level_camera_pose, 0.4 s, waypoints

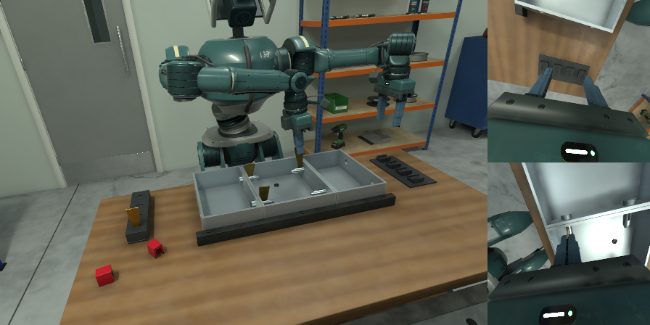R 150 378 842, 10 100 0, 25 -2 -97, 2. L 418 302 863, -1 100 -1, -25 1 97, 60. Base. Camera 489, -2 44 90, 100 5 0
R538594460510600500525498403002 L605575466499600499475501597060 B500500500

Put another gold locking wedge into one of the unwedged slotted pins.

R538597461510599500525498403000 L605575466500600500474500597060
